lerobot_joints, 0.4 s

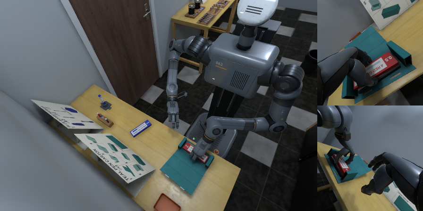R joints -38 55 -15 128 -64 5 96, 384 -169 136, 45 30 -84, 69 48 54, 64, tips 16 6 124, 27 87 125, 6 87 125, -13 40 66. L joints 2 21 -53 113 -16 -73 58, 443 18 36, 2 -6 -100, -100 5 -3, 45, tips 16 -16 124, 26 -77 124, 6 -77 124, -14 -43 56. Torso joints 666. Base. Camera 784 109 1021, -41 -41 -81, -59 80 -10
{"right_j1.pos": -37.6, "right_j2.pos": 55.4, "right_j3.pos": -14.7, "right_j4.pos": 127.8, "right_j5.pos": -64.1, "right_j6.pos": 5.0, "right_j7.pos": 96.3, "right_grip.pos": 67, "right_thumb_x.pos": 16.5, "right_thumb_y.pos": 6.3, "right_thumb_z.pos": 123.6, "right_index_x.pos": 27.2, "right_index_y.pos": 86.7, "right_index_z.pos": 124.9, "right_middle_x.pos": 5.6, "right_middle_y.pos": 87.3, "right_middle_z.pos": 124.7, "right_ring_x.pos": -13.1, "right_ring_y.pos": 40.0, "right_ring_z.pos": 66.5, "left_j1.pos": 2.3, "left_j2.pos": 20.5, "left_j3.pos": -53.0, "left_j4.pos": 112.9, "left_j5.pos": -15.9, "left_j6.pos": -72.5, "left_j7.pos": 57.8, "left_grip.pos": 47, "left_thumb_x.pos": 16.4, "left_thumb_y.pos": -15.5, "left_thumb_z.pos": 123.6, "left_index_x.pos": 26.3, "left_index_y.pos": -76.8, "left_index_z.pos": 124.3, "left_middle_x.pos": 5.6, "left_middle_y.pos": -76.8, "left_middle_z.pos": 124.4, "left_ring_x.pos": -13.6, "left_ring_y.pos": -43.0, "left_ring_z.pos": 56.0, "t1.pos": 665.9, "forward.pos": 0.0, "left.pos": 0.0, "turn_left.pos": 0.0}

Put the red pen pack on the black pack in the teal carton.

{"right_j1.pos": -18.1, "right_j2.pos": 73.7, "right_j3.pos": -33.9, "right_j4.pos": 129.3, "right_j5.pos": -51.7, "right_j6.pos": -15.4, "right_j7.pos": 101.7, "right_grip.pos": 67, "right_thumb_x.pos": 16.5, "right_thumb_y.pos": 6.3, "right_thumb_z.pos": 123.6, "right_index_x.pos": 27.4, "right_index_y.pos": 86.9, "right_index_z.pos": 124.9, "right_middle_x.pos": 5.6, "right_middle_y.pos": 87.5, "right_middle_z.pos": 124.7, "right_ring_x.pos": -13.2, "right_ring_y.pos": 40.4, "right_ring_z.pos": 66.3, "left_j1.pos": 2.2, "left_j2.pos": 20.6, "left_j3.pos": -53.0, "left_j4.pos": 112.8, "left_j5.pos": -15.9, "left_j6.pos": -72.4, "left_j7.pos": 57.8, "left_grip.pos": 46, "left_thumb_x.pos": 15.9, "left_thumb_y.pos": -14.9, "left_thumb_z.pos": 123.6, "left_index_x.pos": 26.3, "left_index_y.pos": -76.9, "left_index_z.pos": 124.4, "left_middle_x.pos": 5.6, "left_middle_y.pos": -76.9, "left_middle_z.pos": 124.4, "left_ring_x.pos": -13.5, "left_ring_y.pos": -43.0, "left_ring_z.pos": 55.9, "t1.pos": 666.4, "forward.pos": 0.0, "left.pos": 0.0, "turn_left.pos": 0.0}
